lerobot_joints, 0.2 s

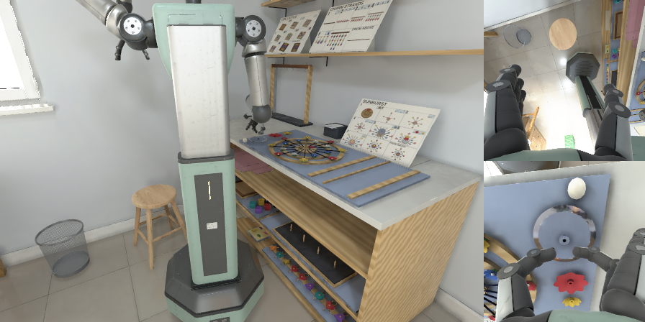R joints -10 7 5 109 40 -103 -61, 377 -348 857, -1 1 -100, 95 31 -1, 23, tips 0 -21 129, 23 102 130, 0 19 131, -23 99 132. L joints 161 52 -139 121 -84 39 -127, 411 330 1315, 0 0 -100, 0 -100 0, 126, tips 0 76 145, 23 -74 147, 0 -74 147, -23 -74 147. Torso joints 888. Base. Camera -1118 34 1308, 91 -17 -38, -19 -98 -2
{"right_j1.pos": -10.1, "right_j2.pos": 6.9, "right_j3.pos": 5.3, "right_j4.pos": 109.0, "right_j5.pos": 39.7, "right_j6.pos": -102.8, "right_j7.pos": -61.0, "right_grip.pos": 18, "right_thumb_x.pos": 0.0, "right_thumb_y.pos": -21.4, "right_thumb_z.pos": 129.1, "right_index_x.pos": 23.0, "right_index_y.pos": 102.3, "right_index_z.pos": 129.5, "right_middle_x.pos": 0.0, "right_middle_y.pos": 19.4, "right_middle_z.pos": 130.7, "right_ring_x.pos": -23.0, "right_ring_y.pos": 99.2, "right_ring_z.pos": 132.2, "left_j1.pos": 161.3, "left_j2.pos": 51.8, "left_j3.pos": -138.8, "left_j4.pos": 120.9, "left_j5.pos": -83.6, "left_j6.pos": 39.0, "left_j7.pos": -126.8, "left_grip.pos": 100, "left_thumb_x.pos": 0.0, "left_thumb_y.pos": 75.7, "left_thumb_z.pos": 144.9, "left_index_x.pos": 23.0, "left_index_y.pos": -74.0, "left_index_z.pos": 146.6, "left_middle_x.pos": 0.0, "left_middle_y.pos": -74.0, "left_middle_z.pos": 146.6, "left_ring_x.pos": -23.0, "left_ring_y.pos": -74.0, "left_ring_z.pos": 146.6, "t1.pos": 888.4, "forward.pos": 0.0, "left.pos": 0.0, "turn_left.pos": 0.0}

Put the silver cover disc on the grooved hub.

{"right_j1.pos": -9.7, "right_j2.pos": 4.0, "right_j3.pos": 6.9, "right_j4.pos": 105.6, "right_j5.pos": 39.3, "right_j6.pos": -98.6, "right_j7.pos": -63.2, "right_grip.pos": 18, "right_thumb_x.pos": 0.0, "right_thumb_y.pos": -21.7, "right_thumb_z.pos": 129.1, "right_index_x.pos": 23.0, "right_index_y.pos": 103.4, "right_index_z.pos": 128.8, "right_middle_x.pos": 0.0, "right_middle_y.pos": 19.7, "right_middle_z.pos": 130.8, "right_ring_x.pos": -23.0, "right_ring_y.pos": 102.9, "right_ring_z.pos": 128.6, "left_j1.pos": 161.3, "left_j2.pos": 51.9, "left_j3.pos": -138.8, "left_j4.pos": 120.9, "left_j5.pos": -83.6, "left_j6.pos": 39.0, "left_j7.pos": -126.8, "left_grip.pos": 100, "left_thumb_x.pos": 0.0, "left_thumb_y.pos": 75.7, "left_thumb_z.pos": 144.9, "left_index_x.pos": 23.0, "left_index_y.pos": -74.0, "left_index_z.pos": 146.6, "left_middle_x.pos": 0.0, "left_middle_y.pos": -74.0, "left_middle_z.pos": 146.6, "left_ring_x.pos": -23.0, "left_ring_y.pos": -74.0, "left_ring_z.pos": 146.6, "t1.pos": 888.4, "forward.pos": 0.0, "left.pos": 0.0, "turn_left.pos": 0.0}
